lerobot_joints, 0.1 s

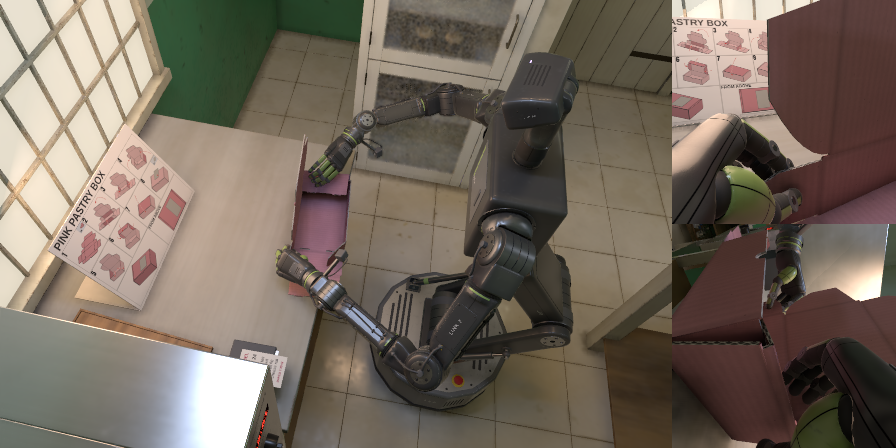R joints 33 49 -47 95 112 -31 -105, 533 -139 856, 67 33 -67, -11 93 35, 52, tips 15 16 125, 21 84 125, 4 81 125, -12 79 122, -27 81 109. L joints 22 42 -39 95 60 -14 25, 551 133 838, 30 -69 -66, -90 1 -43, 0, tips 16 -39 124, 22 -54 126, 4 -50 125, -12 -46 121, -28 -49 110. Torso joints 402. Base. Camera 322 848 2075, 8 -56 -83, -98 -21 4
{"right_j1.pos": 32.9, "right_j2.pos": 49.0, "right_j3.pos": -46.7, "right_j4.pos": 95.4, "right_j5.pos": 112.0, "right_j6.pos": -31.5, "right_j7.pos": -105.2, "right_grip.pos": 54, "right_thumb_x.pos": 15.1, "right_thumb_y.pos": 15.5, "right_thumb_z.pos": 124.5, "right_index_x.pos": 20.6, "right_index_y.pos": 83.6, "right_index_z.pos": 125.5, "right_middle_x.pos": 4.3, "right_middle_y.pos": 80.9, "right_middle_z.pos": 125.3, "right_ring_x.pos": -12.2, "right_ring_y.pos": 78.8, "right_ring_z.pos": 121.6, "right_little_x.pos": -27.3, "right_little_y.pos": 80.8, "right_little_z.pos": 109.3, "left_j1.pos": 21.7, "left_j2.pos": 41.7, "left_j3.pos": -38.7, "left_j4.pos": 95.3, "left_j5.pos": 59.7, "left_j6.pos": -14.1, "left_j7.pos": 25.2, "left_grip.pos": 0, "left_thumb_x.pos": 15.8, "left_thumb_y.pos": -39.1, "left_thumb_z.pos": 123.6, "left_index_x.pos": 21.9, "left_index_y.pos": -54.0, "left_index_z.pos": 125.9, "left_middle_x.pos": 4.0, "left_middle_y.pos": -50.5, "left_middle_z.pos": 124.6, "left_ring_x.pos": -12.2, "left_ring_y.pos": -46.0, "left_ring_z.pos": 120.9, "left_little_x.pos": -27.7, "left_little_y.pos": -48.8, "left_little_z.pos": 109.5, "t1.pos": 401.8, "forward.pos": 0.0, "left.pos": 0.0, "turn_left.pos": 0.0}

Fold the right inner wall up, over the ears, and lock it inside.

{"right_j1.pos": 30.5, "right_j2.pos": 47.3, "right_j3.pos": -44.1, "right_j4.pos": 93.9, "right_j5.pos": 115.4, "right_j6.pos": -32.5, "right_j7.pos": -108.8, "right_grip.pos": 42, "right_thumb_x.pos": 15.0, "right_thumb_y.pos": 24.3, "right_thumb_z.pos": 123.5, "right_index_x.pos": 20.7, "right_index_y.pos": 80.1, "right_index_z.pos": 125.5, "right_middle_x.pos": 4.3, "right_middle_y.pos": 79.9, "right_middle_z.pos": 125.3, "right_ring_x.pos": -12.2, "right_ring_y.pos": 77.0, "right_ring_z.pos": 121.6, "right_little_x.pos": -27.3, "right_little_y.pos": 79.6, "right_little_z.pos": 109.3, "left_j1.pos": 21.8, "left_j2.pos": 41.6, "left_j3.pos": -38.9, "left_j4.pos": 95.1, "left_j5.pos": 59.8, "left_j6.pos": -13.9, "left_j7.pos": 25.0, "left_grip.pos": 0, "left_thumb_x.pos": 12.2, "left_thumb_y.pos": -50.3, "left_thumb_z.pos": 119.5, "left_index_x.pos": 20.3, "left_index_y.pos": -40.5, "left_index_z.pos": 120.4, "left_middle_x.pos": 4.1, "left_middle_y.pos": -49.2, "left_middle_z.pos": 123.8, "left_ring_x.pos": -12.1, "left_ring_y.pos": -45.2, "left_ring_z.pos": 120.1, "left_little_x.pos": -27.7, "left_little_y.pos": -49.4, "left_little_z.pos": 109.5, "t1.pos": 401.7, "forward.pos": 0.0, "left.pos": 0.0, "turn_left.pos": 0.0}
